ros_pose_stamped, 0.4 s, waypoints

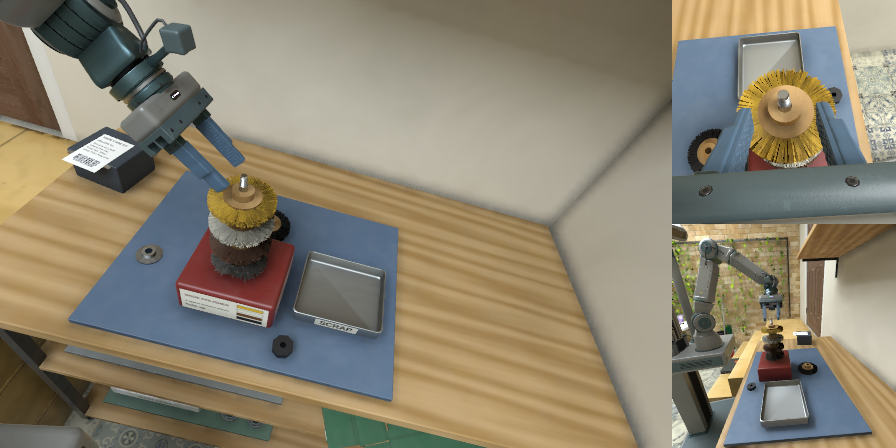R 442 -238 288, -13 -73 -67, -99 17 1, 50. Camera 51 -317 605, 70 -16 -70, -1 -98 22
pose: {position: {x: 0.4416, y: -0.2378, z: 0.2876}, orientation: {x: 0.591, y: -0.699, z: 0.258, w: 0.310}}
gripper: {position: 0.0500}

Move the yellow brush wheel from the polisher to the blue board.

pose: {position: {x: 0.4358, y: -0.2604, z: 0.2667}, orientation: {x: 0.590, y: -0.698, z: 0.260, w: 0.311}}
